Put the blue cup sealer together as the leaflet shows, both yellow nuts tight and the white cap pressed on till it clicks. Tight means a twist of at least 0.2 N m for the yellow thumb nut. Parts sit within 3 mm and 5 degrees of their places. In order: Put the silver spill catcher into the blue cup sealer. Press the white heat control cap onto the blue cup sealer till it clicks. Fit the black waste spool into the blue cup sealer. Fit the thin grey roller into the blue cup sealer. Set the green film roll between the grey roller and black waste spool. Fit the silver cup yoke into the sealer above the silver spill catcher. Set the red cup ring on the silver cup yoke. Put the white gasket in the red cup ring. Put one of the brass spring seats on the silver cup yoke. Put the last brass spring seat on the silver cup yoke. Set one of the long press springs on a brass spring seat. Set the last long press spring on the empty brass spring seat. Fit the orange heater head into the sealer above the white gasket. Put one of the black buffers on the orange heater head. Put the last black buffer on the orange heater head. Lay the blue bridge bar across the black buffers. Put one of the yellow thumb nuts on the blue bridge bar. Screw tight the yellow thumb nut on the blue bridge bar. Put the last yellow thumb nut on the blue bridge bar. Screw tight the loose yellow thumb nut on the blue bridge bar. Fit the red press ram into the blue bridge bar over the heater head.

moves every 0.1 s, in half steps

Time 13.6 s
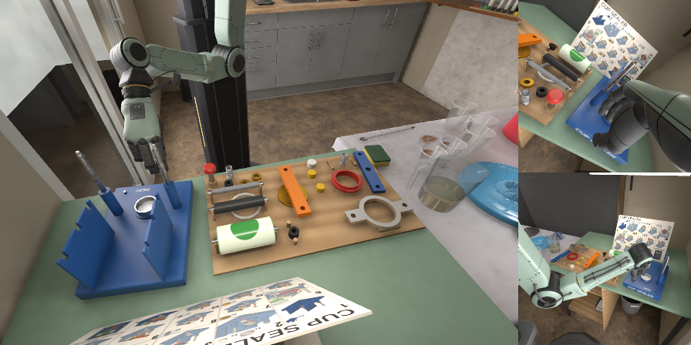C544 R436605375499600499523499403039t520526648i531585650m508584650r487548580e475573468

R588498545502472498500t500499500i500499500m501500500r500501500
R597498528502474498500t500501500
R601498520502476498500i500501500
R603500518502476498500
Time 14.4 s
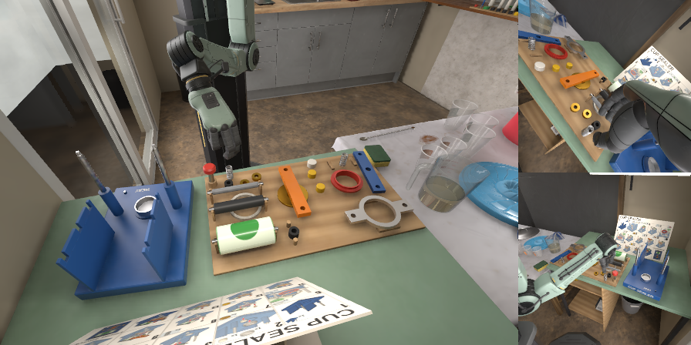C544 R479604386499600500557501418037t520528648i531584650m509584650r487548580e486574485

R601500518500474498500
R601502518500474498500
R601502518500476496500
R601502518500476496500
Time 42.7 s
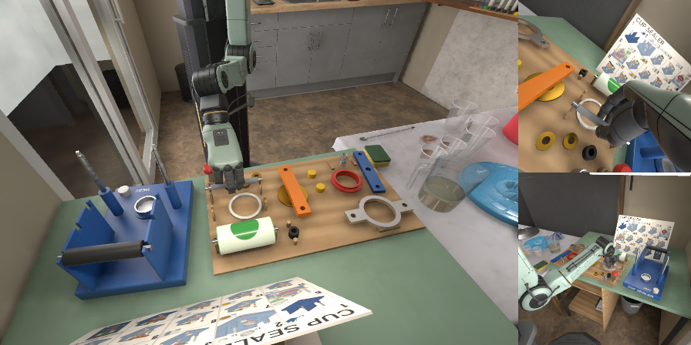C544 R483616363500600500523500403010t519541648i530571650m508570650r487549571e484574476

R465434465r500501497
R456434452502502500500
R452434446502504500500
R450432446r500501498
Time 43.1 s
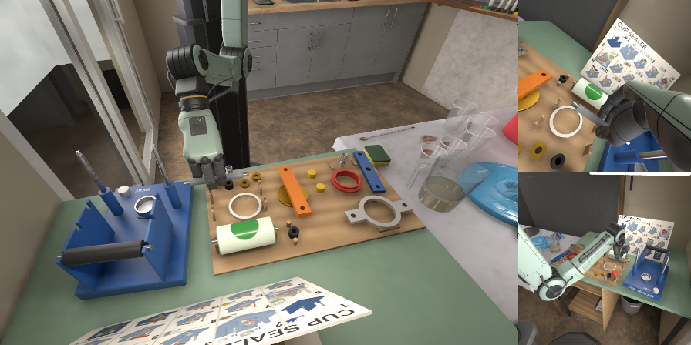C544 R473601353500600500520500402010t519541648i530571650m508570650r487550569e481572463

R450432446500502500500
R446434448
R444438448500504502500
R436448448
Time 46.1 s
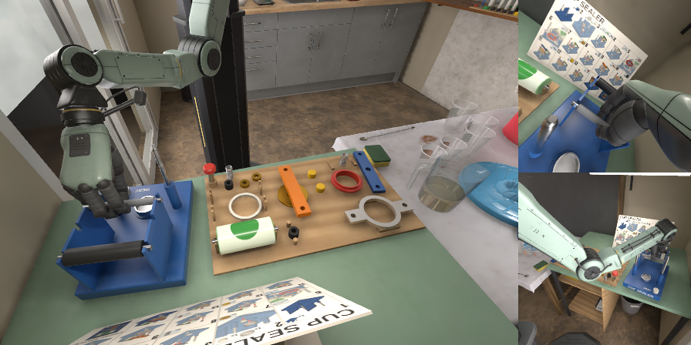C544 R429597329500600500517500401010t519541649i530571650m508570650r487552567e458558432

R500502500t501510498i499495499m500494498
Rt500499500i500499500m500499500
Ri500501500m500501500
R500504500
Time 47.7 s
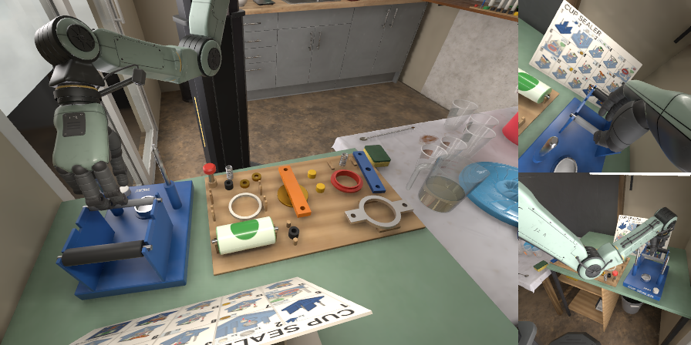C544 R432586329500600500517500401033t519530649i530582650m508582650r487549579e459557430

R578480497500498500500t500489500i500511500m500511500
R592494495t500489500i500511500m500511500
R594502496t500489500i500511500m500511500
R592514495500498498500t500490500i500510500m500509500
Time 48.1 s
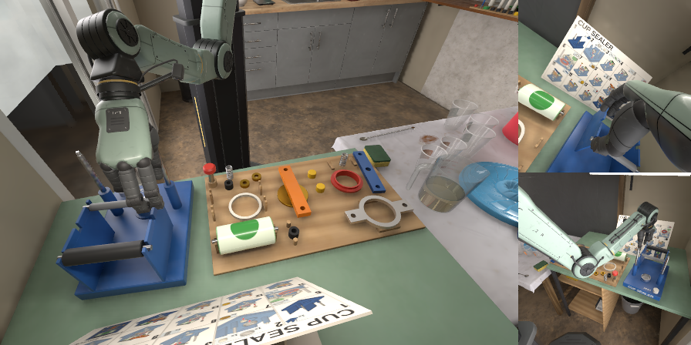C544 R451584328499600500518500402060t519517649i530596650m508596650r487549580e467560432

R592526495m500506500
R588538497500498500500i500503500
R582548497500498500500
R580552497500498500500
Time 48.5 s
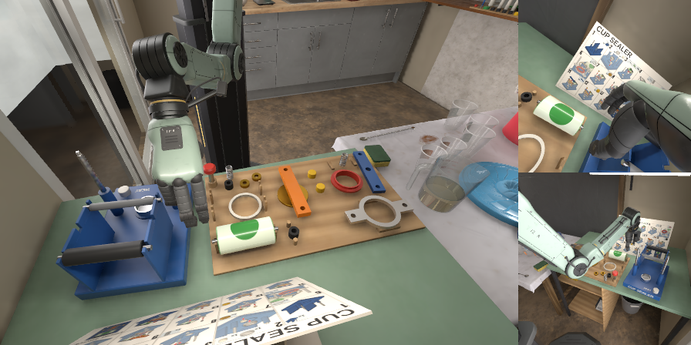C544 R470592327500600500519500402072t519511649i530602650m508602650r487549580e476563436

R578554497500498500500
R574554497
R570552499500498498500
R556540498
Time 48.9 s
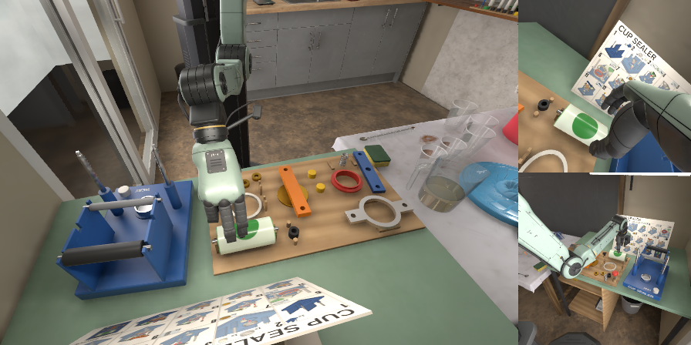C544 R489605327500600501521501402073t519510649i530602650m508602650r487549580e482565439

R538526499498498500500
R520512501
R506504500
hold
hold
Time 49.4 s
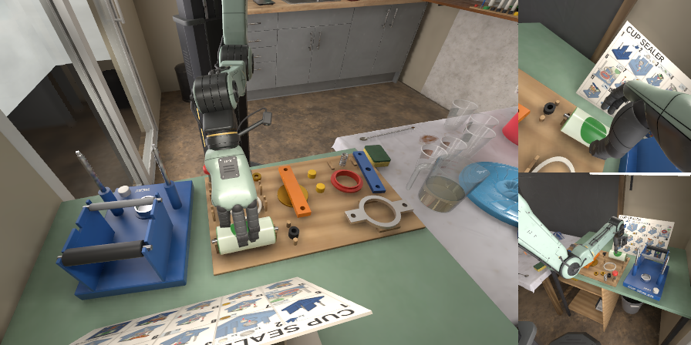C544 R493607327500600500521500402073t519510649i530602650m508602650r487549580e484566440

hold
R500520500
R498542500
R498552502
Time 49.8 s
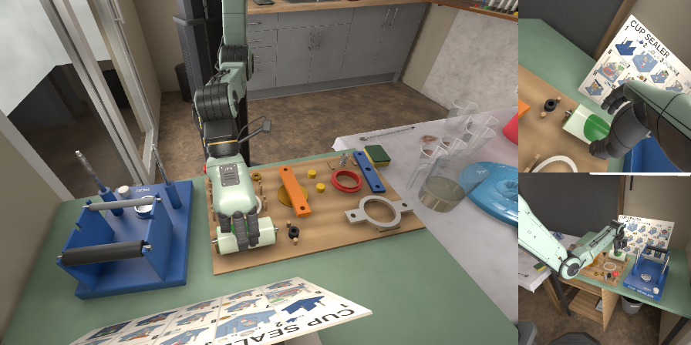C544 R492614326500600500521500402073t519510649i530602650m508602650r487549580e484566440

R500548500
R500536500
R500522500t500502500i500499500m500498500
R500512502t500505500i500496500m500495500
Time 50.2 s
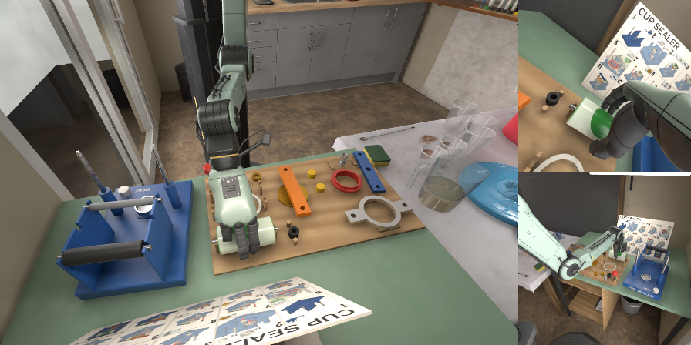C544 R492621327500600500521500402071t519511649i530602650m508601650r487549580e484566441

R500504500t500505500
R500502500t500505500i500496500m500495500
Rt500504500i500495500m500495500
Rt500504500i500495500m500499500
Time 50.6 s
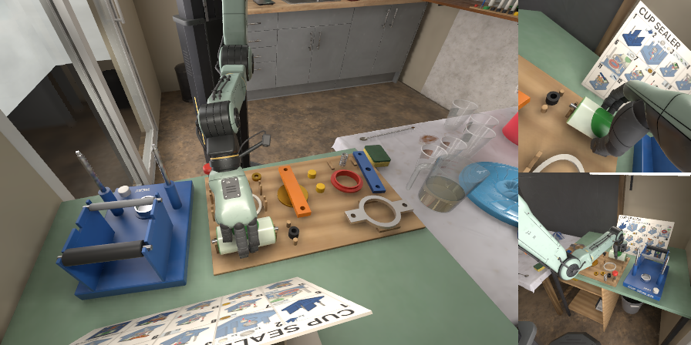C544 R492621326500600500521500402060t519517649i531596650m508596650r487549580e484566441

Rt500499500i500495500
Rt501504500i500498500m500497500
Rt501515498i500494499m500492498r500500497
Rt502524496i499489498m499488497r500500496
Rt502525495i499488498m499487497
Rt502526495i499486498m499485497r500500497
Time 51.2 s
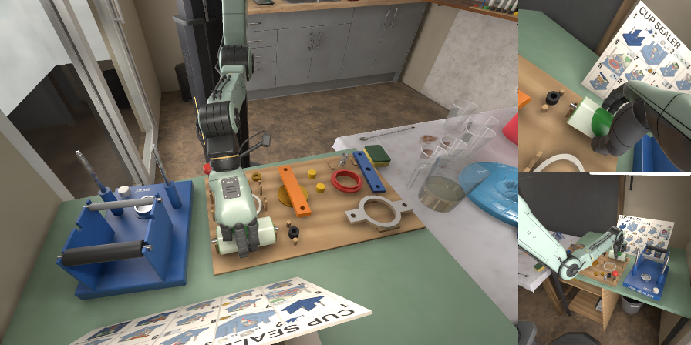C544 R492621327500600500521500402057t519519648i531595650m508595650r487549576e484566441

Rr500500497
Rr500500497
Rr500501497
R500494500r500501497
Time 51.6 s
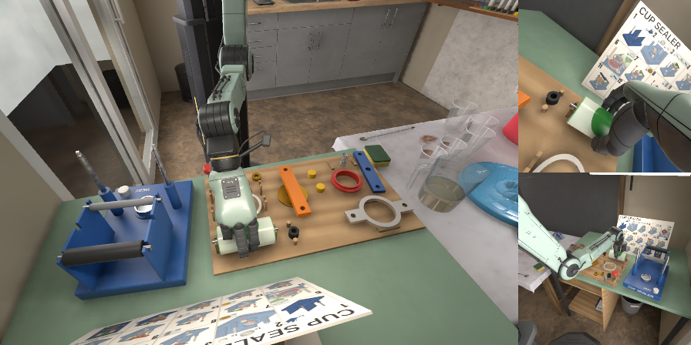C544 R492621327500600500521500402057t519519649i531595650m508595650r487549573e484566441

R500474500
R500448500r500501497
R494420500
R486400497
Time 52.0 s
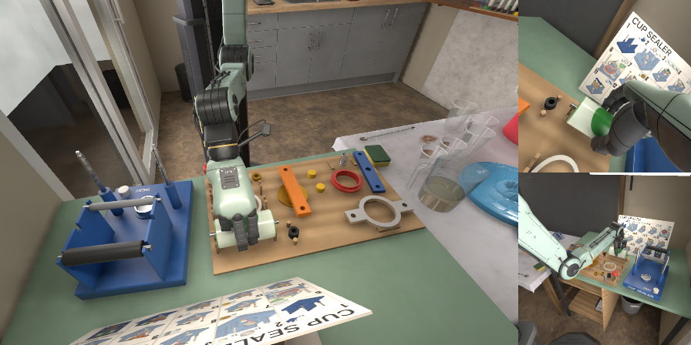C544 R492612327500600500521500402057t520519649i531594650m508595650r487550569e483566441

R468398493500502500500t501526495m500486497r500501498
R452408490
R438416490502502498500
R430420489502504498500
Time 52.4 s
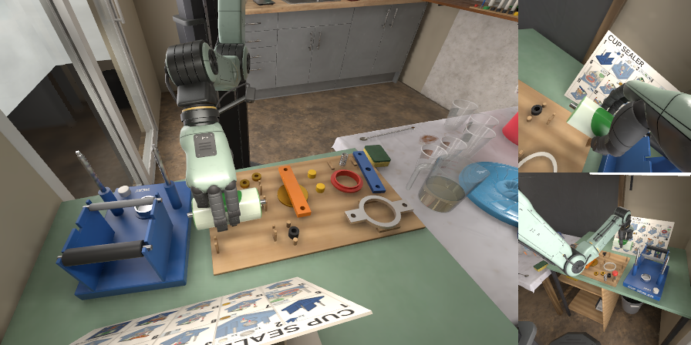C544 R482592325500600500520500402057t520518649i531594650m508595650r487551567e480563434

R424426487
R418436487500502502500
R411452485500504502500
R403470484
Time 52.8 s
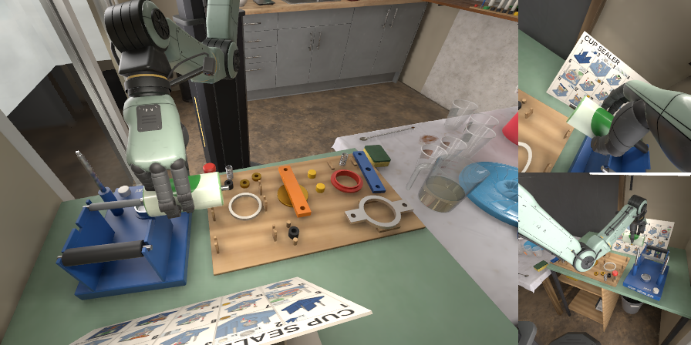C544 R467579322500600500518500402057t520519649i531594650m508595650r487551567e472558427

R401488484500502500500
R401504484500504500500
R404516486
R410520487
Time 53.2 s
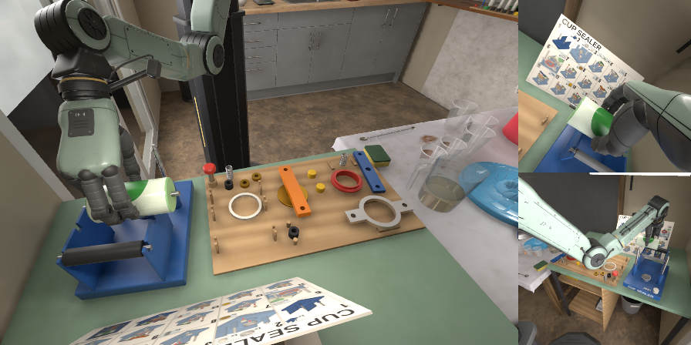C544 R445579319500600500516500401057t520519649i531594650m508595650r487551567e462553422

R428518489498502502500
R450512494
R476504497500502500500
hold
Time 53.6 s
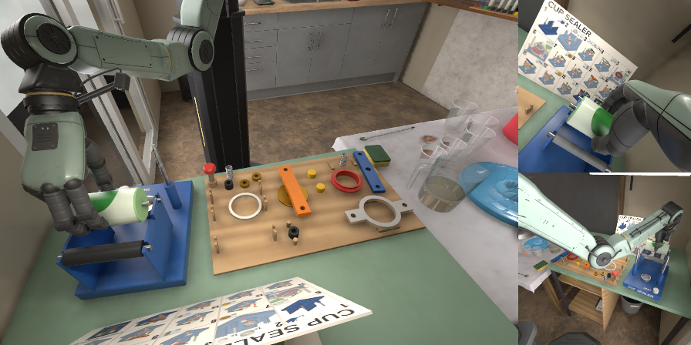C544 R430583316501600501515500401057t519519649i531594650m508595650r487551567e456549420

hold
R502498502
hold
hold
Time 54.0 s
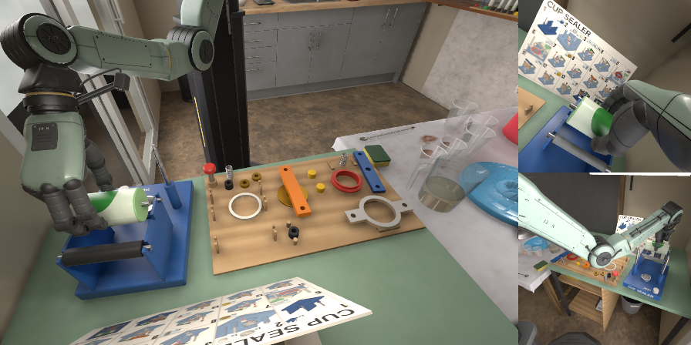C544 R430583316500600500514500401057t519519649i531594650m508595650r487551567e456549420

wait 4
R502494502
hold
hold
R500496500
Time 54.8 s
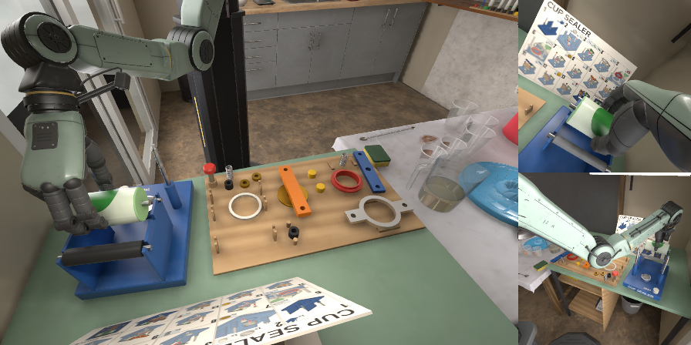C544 R431583316500600500514500401057t519519649i531594650m508595650r487551567e456550420

hold
R500498500
R500508500
R500520502
R500528502
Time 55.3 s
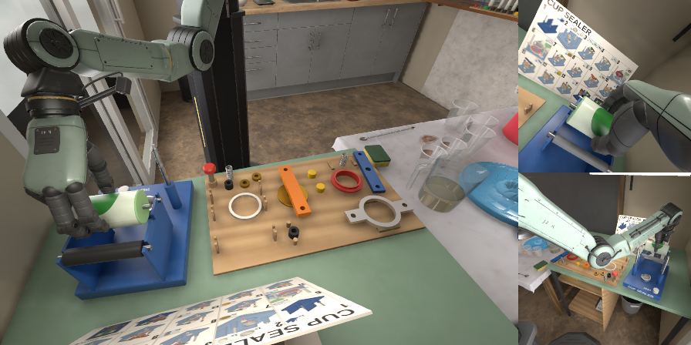C544 R430585316500600500514500401057t519519649i531594650m508595650r487551567e456550421

R500530502
R500522500
R500516502
R500510502
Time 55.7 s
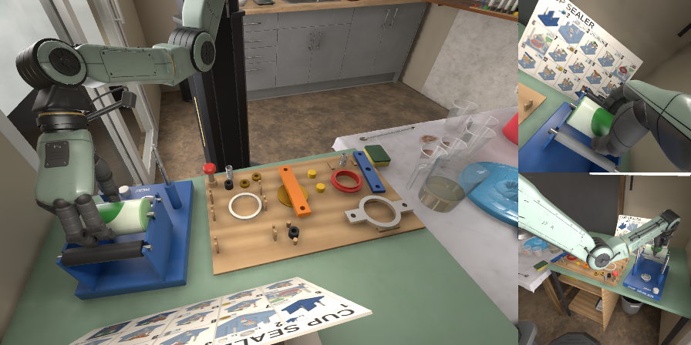C544 R430591316500600500514500401057t519519649i531594650m508595650r487551567e457551422

R502510502
hold
R500500500
hold
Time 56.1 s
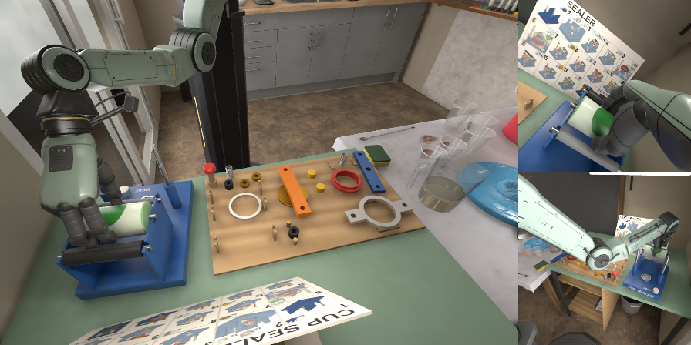C544 R430593316500600500514500401057t520519649i531594650m508595650r487551567e457551422

hold
R500500502t500520497i499490499m500489498
Rt500507500i500497500m500496500
Rt500499500i500501500m500501500
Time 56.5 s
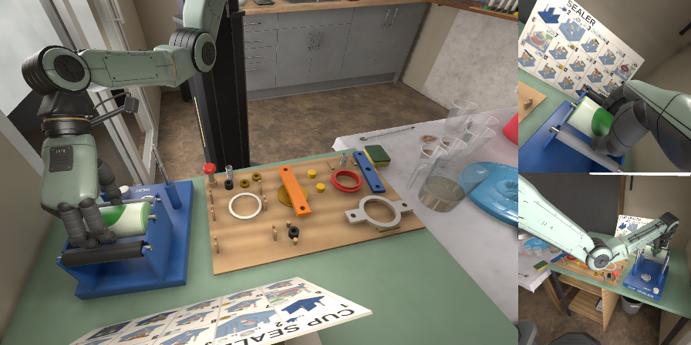C544 R430593316500600500514500401058t520518649i531595650m509595650r487551567e457551422

R502500500
Rt500499500i500501500m500501500
Rt500499500m500502500
Rt500496500i500503500m500504500
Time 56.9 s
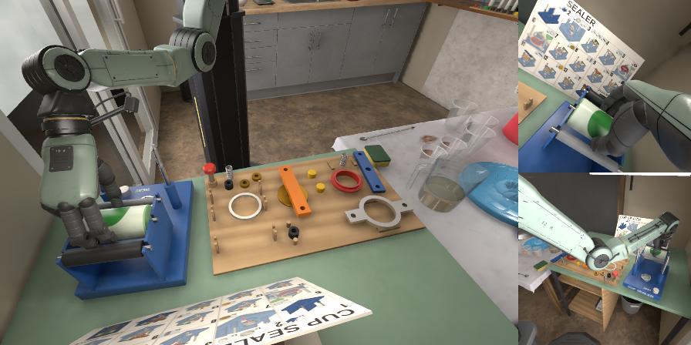C544 R430593316500600500514500401059t520518649i531596650m508595650r487551567e457551422

Rt500495500i500502500m500505500
Rm500505500
Rt500494500m500506500
hold
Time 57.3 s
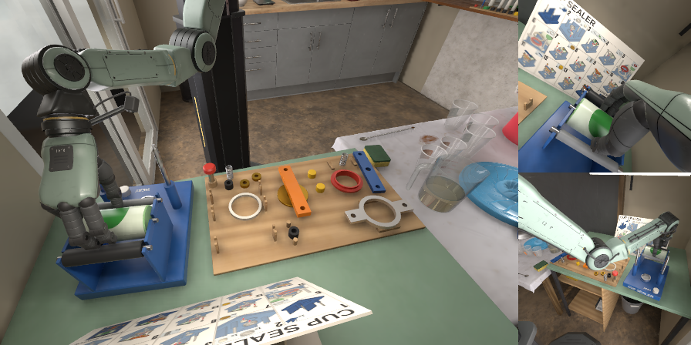C544 R430593316500600500514500401061t520517649i531598650m508597649r487551567e457551422

Rt500493500
Rm500506501
Rt500492500
Rm500506501
